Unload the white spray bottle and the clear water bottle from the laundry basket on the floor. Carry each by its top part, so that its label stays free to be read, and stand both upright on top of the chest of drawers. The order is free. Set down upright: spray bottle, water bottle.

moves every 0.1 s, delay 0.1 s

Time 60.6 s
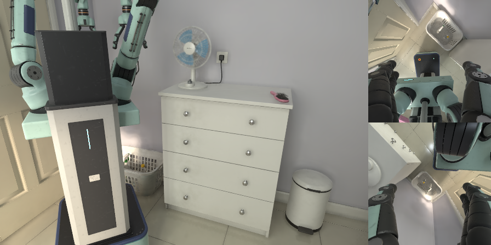C520 R417513617500600500408500461152t500408677i515590678m485590678e456458539 L342515648500600500592500539153t500592677i515409678m485409678e307449566

hold
R500501508t500504500i500497500m500497500 L494496497
R501504520t500507500i500493500m500493500 L484491493
R501511535500501500500t500509500i500490500m500490500 L474487490
R500519545501502501500t500510500i500490500m500490500 L470485489
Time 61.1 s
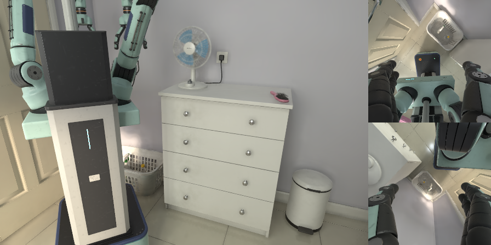C520 R417515625500600500408500461144t500416677i515582679m485582679e455455545 L336512645500600500592500539153t500592677i515409678m485409678e304448563

R500529550501502501500t500509500i500490500m500490500 L469483488
R501538550501503501500t500507499i500490499m500490499 L469483488
R500545547502503500500t500506499i500490499m500490499 L470484487
R498550543503503501500t500506500i500490500m500490500 L471485488
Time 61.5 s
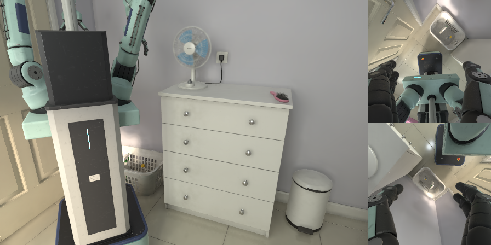C520 R417530645499600499406499465120t500426677i515569678m485569678e452450564 L323505640500600501592499539153t500592677i515409678m485409678e297447555

R497553538503503501500t500507500i500490500m500490500 L474486489
R498556535502503501500t500508500i500489500m500489500 L479488492
R497558532503503501500t500508500i500489500m500489500 L487493495
R497559530503503501500t500509500i500489500m500489500 L494497498
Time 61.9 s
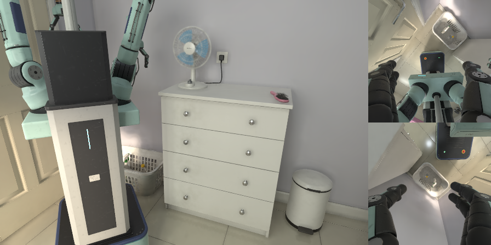C520 R416553661498600501405499469098t500435677i515556678m485556678e448449584 L315500636500600501592499539153t500592677i515409678m485409678e294446551

R497560528503503501500t500509500i500489500m500489500
R497560527503503501500t500509500i500488500m500488500
R497561526503503502500t500509500i500488500m500488500
R497561525503504502500t500508500i500489500m500489500
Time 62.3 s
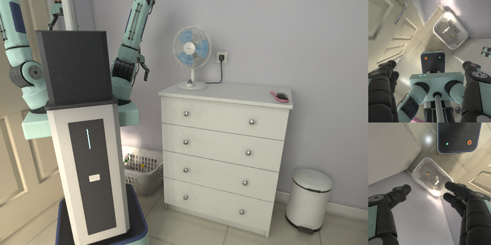C520 R414579672497600503404498473073t500446677i515542678m485542678e443452607 L314500636500600500592500539153t500592677i515409678m485409678e294446551

R497562523502504501500t500509500i500495500m500495500
R496562521502503501500t500510500i500496500m500496500
R496563519503503501500t500511500
R496563518503504501500t500502500i500497500m500497500
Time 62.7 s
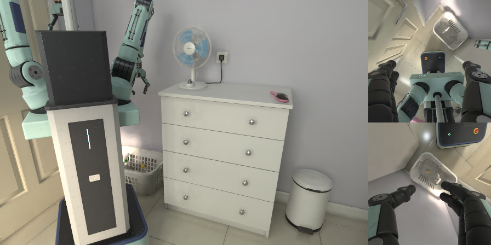C520 R412605681496600504403497478055t500458677i515536678m485536678e438463631 L314500636500600500592500539153t500592677i515409678m485409678e294446551

R497564516503504501500t500510498i500490498m500490498
R497565515503503501500t500503500i500499500m500499500
R496565514502503501500t500503500i500499500m500499500
R496564514502503501500i500504501m500504501
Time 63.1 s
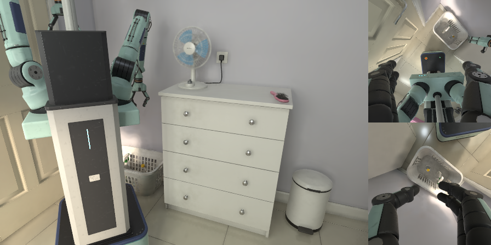C520 R411632688495600506402496483045t500464676i515532678m485532678e430481652 L314500636500600500592500539153t500592677i515409678m485409678e294446551

R497564514502504501500
R497564513503503500500
R496565513503503500500
R496565512502503501500i500501500m500501500
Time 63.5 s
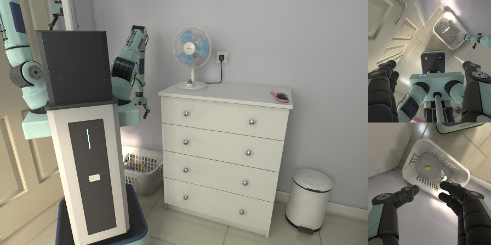C520 R409659693495599509401496487048t500464676i515534678m485534678e420503667 L314500636500600500592500539153t500592677i515409678m485409678e294446551

R497565512502503501500
R497565511502503500500
R496565511502502500500
R496565510502502500500
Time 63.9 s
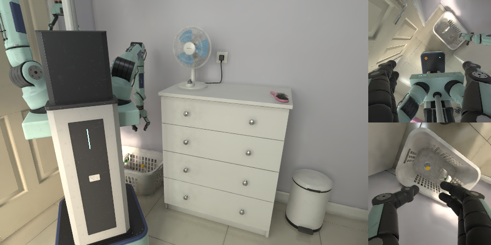C520 R408686698494599510401495491048t500464676i515534678m485534678e416530674 L314500636500600500592500539153t500592677i515409678m485409678e294446551

R498563507
R498559505502501500500
R499552504
R499544503
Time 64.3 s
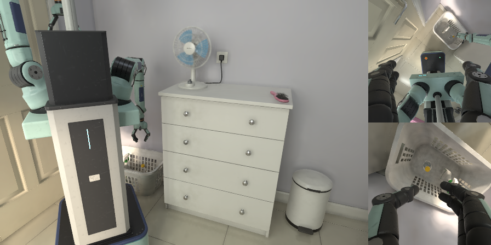C520 R407711700494599511400495492048t500464676i515534678m485534678e415555675 L314500636500600500592500539153t500592677i515409678m485409678e294446551

R499535502
R499528501
R500518501
R501508500
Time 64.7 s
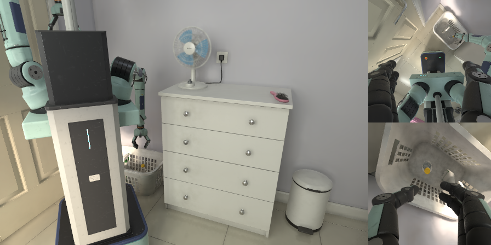C520 R407723701494599511400495493048t500464676i515534678m485534678e416568672 L314500636500600500592500539153t500592677i515409678m485409678e294446551

hold
hold
R500500501
R500504501e503505500 L500504500e500505500
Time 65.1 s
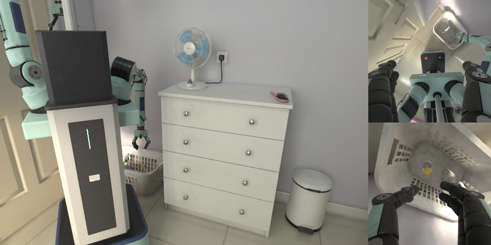C520 R407723701494599512400495492048t500464676i515534678m485534678e416568672 L314500636500600500592500539153t500592677i515409678m485409678e294446551

R500511500e503512500 L500511500e500512500
R500519499e502519500 L500519500e500519500
R499525500e501525499 L500525500e500521499
R500526500e502527499 L500526500e499522499
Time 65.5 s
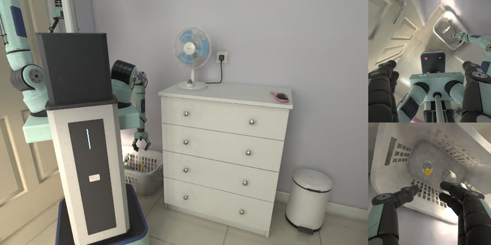C520 R407731701494599512400495492048t500464676i515534678m485534678e416576672 L314507636500600500592500539153t500592677i515409678m485409678e294453551

R500525500e502525499 L500525500e499522499
R500522500e502523500 L500522500e500522500
R500522500e502522500 L500522500e500522500
R501521500e501521500 L500521500e500522500
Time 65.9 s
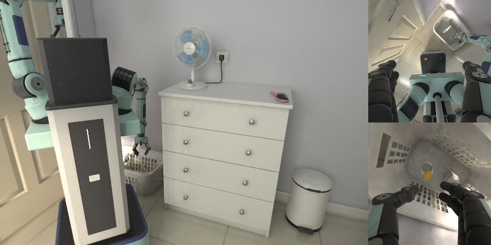C520 R407741701494599512400495492048t500464676i515534678m485534678e417586672 L315517636500600500592500539153t500592677i515409678m485409678e294462551

R500521500e501521500 L500521500e500522500
R500521500e500521500 L500521500e500522500
R500521500e501521500 L500521499e500522500
R500518500e499518501 L500518499e500522500
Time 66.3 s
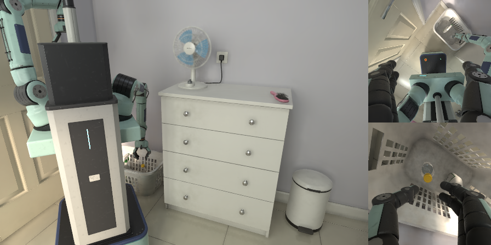C520 R407750701494599512400495492048t500464676i515534678m485534678e418595672 L315526636500600500592500539153t500592677i515409678m485409678e294471551

R500512500e497511502 L500512500e501518501
Re495504502
hold
hold
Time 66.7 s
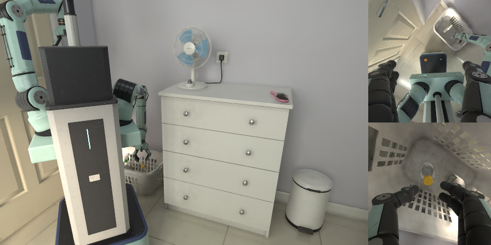C520 R407753701494599512400495492048t500464676i515534678m485534678e416597672 L314529636500600500592500539153t500592677i515409678m485409678e294476551

hold
hold
R500510501e525514495
R501521502e535528489
R504529502e530537485
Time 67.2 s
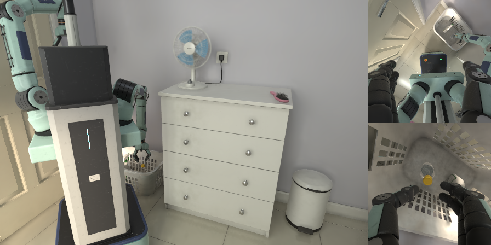C520 R407755701495599512400495492048t500464676i515534678m485534678e424603670 L314529636500600500592500540153t500592677i515409678m485409678e294476551

R501531502500500501500e518539483
R501529501e511537483
R501525501t500501500i500498500m500498500
R501519501i500499500m500499500
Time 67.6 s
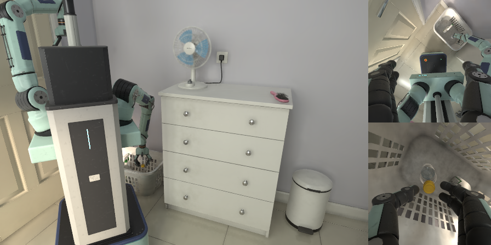C520 R407767702494599511400495492048t500464676i515534678m485534678e430618664 L315529636500600500592500539153t500592677i515409678m485409678e294476551

R500514500t500503499i500497499m500497499
R500508501t500501500i500499500m500499500
hold
Rt500503500i500497500m500497500
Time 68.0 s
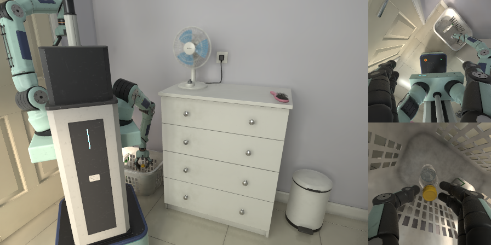C520 R408772702494599512400495493044t500465676i515532678m485532678e430623661 L315529636500600500592500539153t500592677i515409678m485409678e294476551

Rt500500501i500499500m500499500
Rt500503500i500496500m500496500
Rt500504500i500495500m500495500
Rt500505500
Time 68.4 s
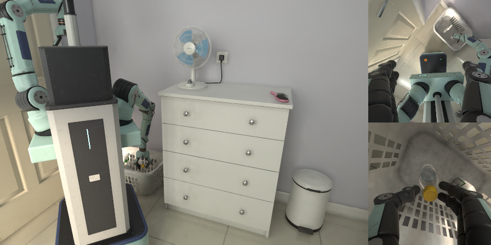C520 R408772702494599512400495492040t500467676i515530678m485530678e430623661 L315529636500600500592500539153t500592677i515409678m485409678e294476551

Rt500504500i500495500m500495500
Rt500504500i500495500m500496500
Rt500504500m500496500
Rt500504500i500495500m500495500
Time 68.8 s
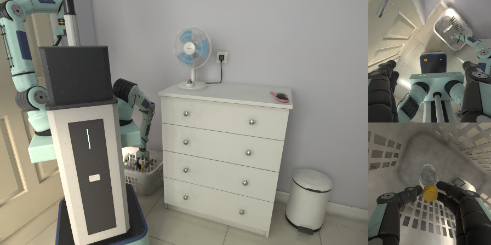C520 R407772702494599512400495492028t500473676i515523678m485524678e430623661 L315529636500600500592500539153t500592677i515409678m485409678e294476551

Rt500504500i500496500
Rt500504500i500495500m500495500
Rt500499500i500501500m500495500
Rt500499500i500501500m500495500
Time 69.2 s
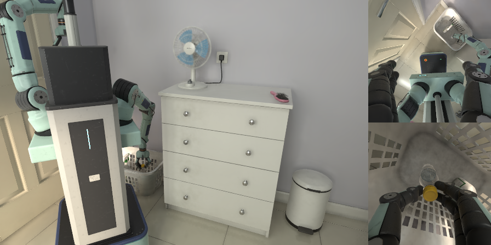C520 R408772702494599512400495492020t500476677i515520678m485519678e430623661 L315529636500600500592500539153t500592677i515409678m485409678e294476551

Rm500495500
Rm500495500
Rm500495500
Rm500495500
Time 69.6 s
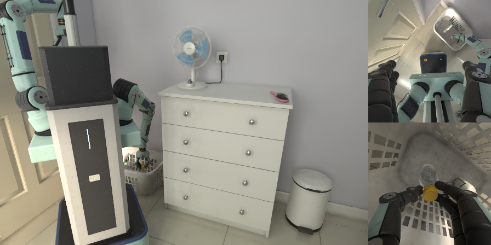C520 R407772702494599512400495492019t500475677i515521678m485513678e430623661 L315529636500600500592500539153t500592677i515409678m485409678e294476551

Rt500502499i500498499m500499499
Rt500505499i500496499m500498499
R500499500
R500493500t500504499m500498499
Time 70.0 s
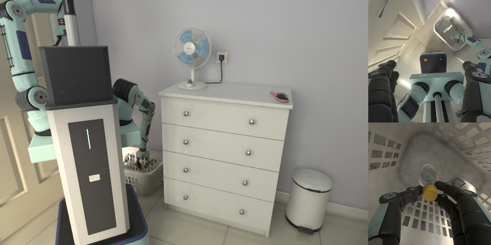C520 R407772702494599512400495492016t500477676i515520678m485511678e430623661 L315529636500600500592500539153t500592677i515409678m485409678e294476551

R500485500t500504499i500495499m500498499
R499473500t500505498i500494498m500498499
R499464501t500504499i500495499
R500455500i500495498m500498499
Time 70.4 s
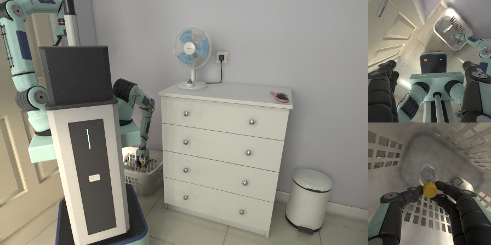C520 R407765702494599512400494492014t500478676i515520678m485510677e427610667 L315529636500600500592500539153t500592677i515409678m485409678e294476551

R500453499t500505498i500494498m500497499
R500458498t500506498i500493498
R500467496t500508498i500493498m500496499e472462510
R500471497t500508497i500492497m500496498e465468506
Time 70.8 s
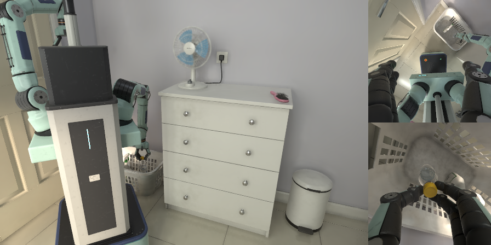C520 R408748702493599512400494492014t500478676i515520678m485509677e416591674 L314529636500600500592500539153t500592677i515409678m485409678e294476551

R499472499t500509497i500490497m500495498e473471504
R500477499e487479503
R500487499m500496499
hold
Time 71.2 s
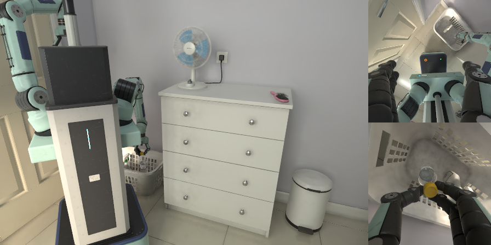C520 R408737702494599512400495493012t500479676i515520678m485507676e408582675 L315529636500600500592500539153t500592677i515409678m485409678e294476551

hold
hold
R502486499
R503472498
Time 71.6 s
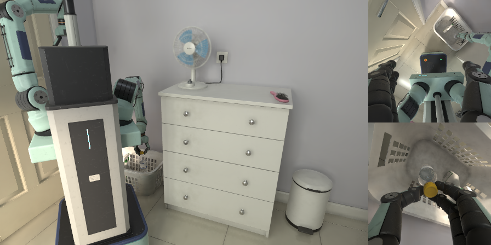C520 R407737702494599512400495493012t500479676i515520678m485507677e408580675 L315529636500600500592500539153t500592677i515409678m485409678e294476551

R504456496500501500500
R505447493500503500500
R506439492499505500500
R508437490499506500500
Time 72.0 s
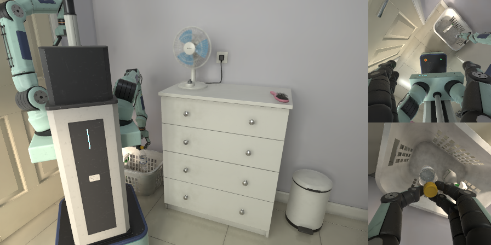C520 R409718700494599513400494495012t500479676i515520678m485507677e406559674 L315529636500600500592500539153t500592677i515409678m485409678e294476551

R508439490499506500500e515441488
R507444490499506500500e520445485
R506451492499506500500e535453484
R506459492499506500500i500489496m500498499e551463483
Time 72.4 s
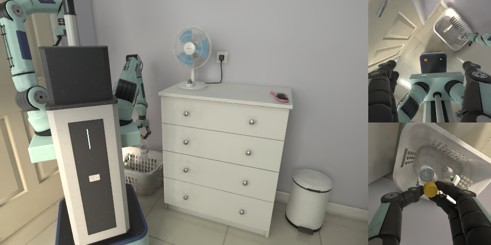C520 R412694697495599513400494504012t500479676i515520678m485507677e414536668 L314529636500600500592500540153t500592677i515409678m485409678e294476551

R506464493500505500500e551468482
R505464491499505500500e542471481
R506455493499506500500e537465475
R507447490499507501500e537460467
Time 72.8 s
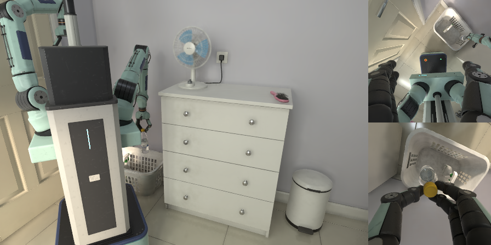C520 R415678694496599513401495512012t500479676i515520678m485507677e430522660 L315529636500600500592500539153t500592677i515409678m485409678e294476551

R508439489500509501500e537456459
R509436488499510500500e533457455
R509435488499510500500
R509436487499510501500
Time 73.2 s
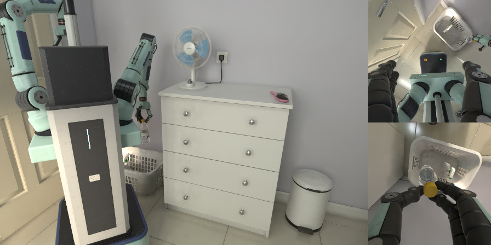C520 R419653690497599513403494525012t500479676i515520678m485507677e443503642 L315529636500600500592500539153t500592677i515409678m485409678e294476551

R509436486499510501500
R510436485499511500500
R509436483499511500500
R509436483499512501500
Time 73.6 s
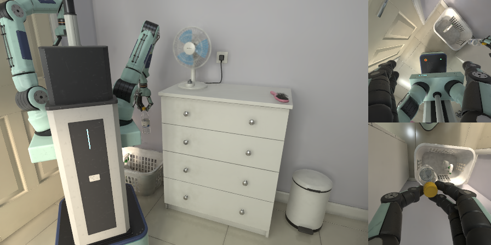C520 R423626684499599513408493539012t500479676i515520678m485507677e447488619 L315529636500600500592500539153t500592677i515409678m485409678e294476551

R509437482499512501500
R509437481499512500500
R509437480499512500500m500499500
R510437479499512500500
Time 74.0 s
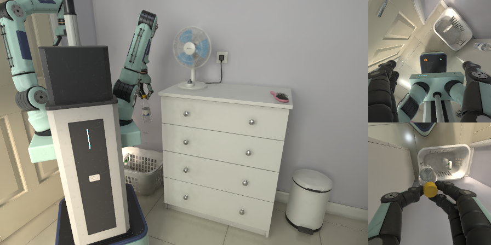C520 R426600676500599513416493554012t500479676i515520678m485507677e446479594 L315529636500600500592500539153t500592677i515409678m485409678e294476551

R510438478499512501500
R509438477499512500500
R509438476499512500500
R510439475499512500500
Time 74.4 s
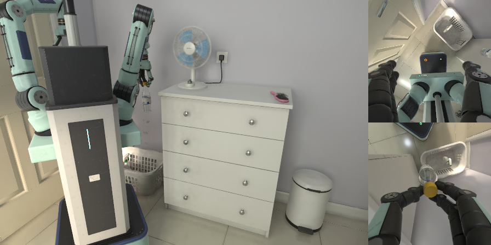C520 R430575666501599513426492567012t500479676i515520678m485507677e444476572 L315529636500600500592500539153t500592677i515409678m485409678e294476551

R512440473499513500500e489501460
R514441472499513500500
R517442471499513500500
R521445469499512500500
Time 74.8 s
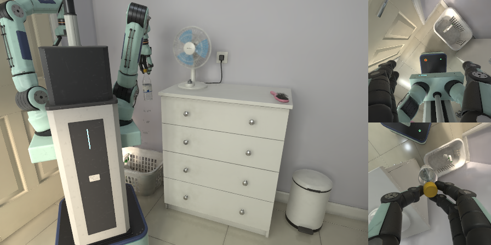C520 R435551654503599513439491579012t500479676i515520678m485507677e440477555 L314529636500600500592500539153t500592677i515409678m485409678e294476551

R526448467499512500500
R530451465499512500500
R534456463499513500500
R539462462499513500500i500488495
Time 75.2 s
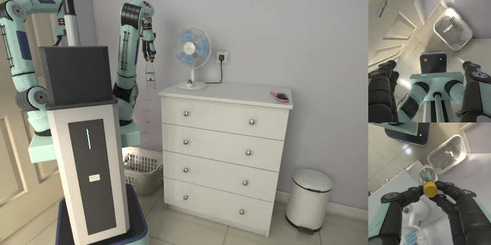C520 R446530640504599513453491588012t500479676i515520678m485507677e435479543 L315529636500600500592500539153t500592677i515409678m485409678e294476551

R544469461499512500500e486502486
R548475461499512499500
R551482461499512499500
R554488461499512499500
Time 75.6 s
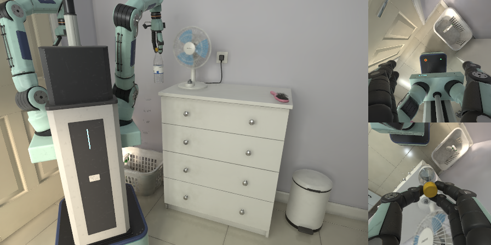C520 R464518624505599512468490594012t500479676i515519678m485507677e431481537 L314529636500600500592500539153t500592677i515409678m485409678e294476551

R556494461499511500500
R557499462499511499500
R558502464499511499500
R559503466499511499500
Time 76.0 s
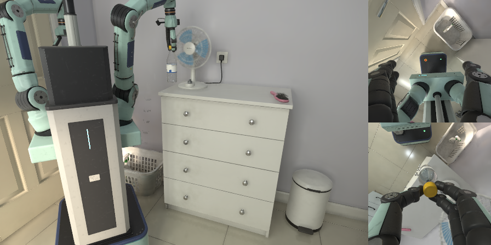C520 R486517609506599512483490598012t500479676i515519678m485507677e432481536 L315529636500600500592500539153t500592677i515409678m485409678e294476551

R561503469499510499500
R562504472499510499500
R562504478499509499500
R562505484499509499500
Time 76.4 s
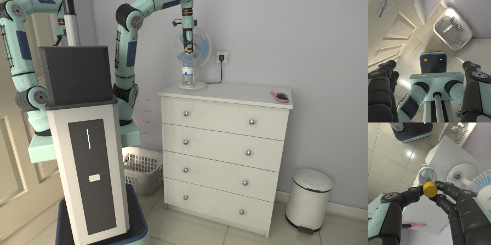C520 R511518597506599511496490599012t500479676i515519678m485507677e440480543 L315529636500600500592500539153t500592677i515409678m485409678e294476551

R556504492499508498500
R547504500499506498500
R540503506499505498500
R535503508500504498500
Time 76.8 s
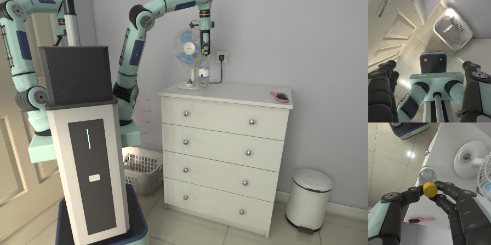C520 R532521595507599510505490599012t500479676i515520678m485507677e451480557 L315529636500600500592500539153t500592677i515409678m485409678e294476551

R527503509500503498500
R520502509499503498500
R516502509
R515502509500502499500
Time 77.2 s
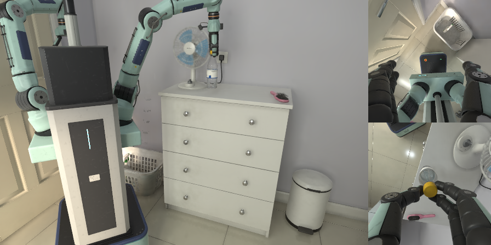C520 R542522599508599509509490599011t500479676i515519678m485507677e457482567 L315529636500600500592500539153t500592677i515409678m485409678e294476551

R516503509
R516503509500502499500
R516507511
R516512511
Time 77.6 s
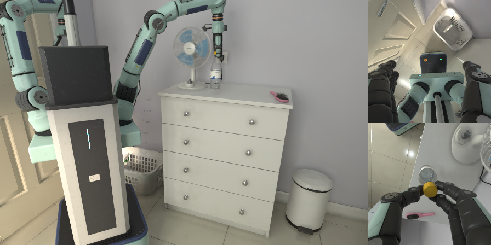C520 R549524603508599509511490599012t500479676i515519678m485507677e464485571 L315529636500600500592500539153t500592677i515409678m485409678e294476551

R516515510
R511518507
R506520504
R502516501
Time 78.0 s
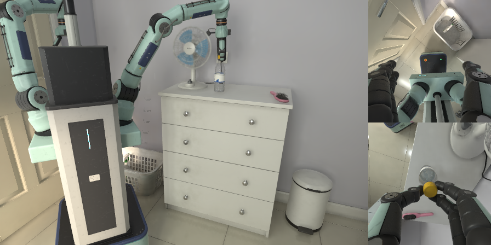C520 R554532607508599509511490599012t500479676i515519678m485507677e468487570 L315529636500600500592500539153t500592677i515409678m485409678e294476551

R501510500
hold
hold
Rt500506498m500497498
